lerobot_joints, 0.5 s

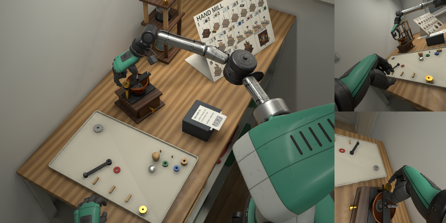R joints 116 58 -90 62 109 -70 -28, 647 -388 1018, 1 0 -100, 85 53 1, 16, tips 17 24 124, 15 67 125, 6 43 70, -9 40 63, -22 39 56. L joints 66 47 -43 94 114 -57 -36, 564 85 968, 1 -55 -83, -41 76 -51, 16, tips 15 -32 124, 21 -62 125, 4 -62 125, -13 -63 122, -28 -65 109. Torso joints 180. Base. Camera 256 473 2004, 16 -61 -78, -97 -25 -1
{"right_j1.pos": 116.0, "right_j2.pos": 57.7, "right_j3.pos": -90.5, "right_j4.pos": 62.1, "right_j5.pos": 108.5, "right_j6.pos": -70.2, "right_j7.pos": -28.3, "right_grip.pos": 16, "right_thumb_x.pos": 16.9, "right_thumb_y.pos": 24.4, "right_thumb_z.pos": 123.9, "right_index_x.pos": 15.0, "right_index_y.pos": 66.9, "right_index_z.pos": 125.3, "right_middle_x.pos": 6.4, "right_middle_y.pos": 43.4, "right_middle_z.pos": 70.1, "right_ring_x.pos": -9.5, "right_ring_y.pos": 40.2, "right_ring_z.pos": 62.9, "right_little_x.pos": -21.7, "right_little_y.pos": 39.3, "right_little_z.pos": 56.4, "left_j1.pos": 65.5, "left_j2.pos": 47.4, "left_j3.pos": -42.9, "left_j4.pos": 93.6, "left_j5.pos": 114.3, "left_j6.pos": -57.2, "left_j7.pos": -35.6, "left_grip.pos": 16, "left_thumb_x.pos": 15.3, "left_thumb_y.pos": -31.6, "left_thumb_z.pos": 124.3, "left_index_x.pos": 21.0, "left_index_y.pos": -62.3, "left_index_z.pos": 125.0, "left_middle_x.pos": 3.8, "left_middle_y.pos": -62.1, "left_middle_z.pos": 125.3, "left_ring_x.pos": -12.6, "left_ring_y.pos": -62.6, "left_ring_z.pos": 121.6, "left_little_x.pos": -27.8, "left_little_y.pos": -65.0, "left_little_z.pos": 109.2, "t1.pos": 179.6, "forward.pos": 0.0, "left.pos": 0.0, "turn_left.pos": 0.0}

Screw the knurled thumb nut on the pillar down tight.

{"right_j1.pos": 116.0, "right_j2.pos": 57.7, "right_j3.pos": -90.5, "right_j4.pos": 62.1, "right_j5.pos": 108.5, "right_j6.pos": -70.2, "right_j7.pos": -28.3, "right_grip.pos": 2, "right_thumb_x.pos": 1.0, "right_thumb_y.pos": 34.9, "right_thumb_z.pos": 124.2, "right_index_x.pos": 30.1, "right_index_y.pos": 56.9, "right_index_z.pos": 124.5, "right_middle_x.pos": 6.3, "right_middle_y.pos": 43.4, "right_middle_z.pos": 69.6, "right_ring_x.pos": -9.5, "right_ring_y.pos": 40.0, "right_ring_z.pos": 62.1, "right_little_x.pos": -21.5, "right_little_y.pos": 39.3, "right_little_z.pos": 56.5, "left_j1.pos": 65.5, "left_j2.pos": 47.4, "left_j3.pos": -42.9, "left_j4.pos": 93.6, "left_j5.pos": 114.3, "left_j6.pos": -57.2, "left_j7.pos": -35.6, "left_grip.pos": 16, "left_thumb_x.pos": 15.4, "left_thumb_y.pos": -31.4, "left_thumb_z.pos": 124.3, "left_index_x.pos": 21.0, "left_index_y.pos": -62.4, "left_index_z.pos": 124.8, "left_middle_x.pos": 3.9, "left_middle_y.pos": -62.6, "left_middle_z.pos": 125.0, "left_ring_x.pos": -12.6, "left_ring_y.pos": -63.1, "left_ring_z.pos": 121.7, "left_little_x.pos": -27.8, "left_little_y.pos": -64.2, "left_little_z.pos": 109.2, "t1.pos": 179.6, "forward.pos": -0.1, "left.pos": -0.1, "turn_left.pos": 0.0}
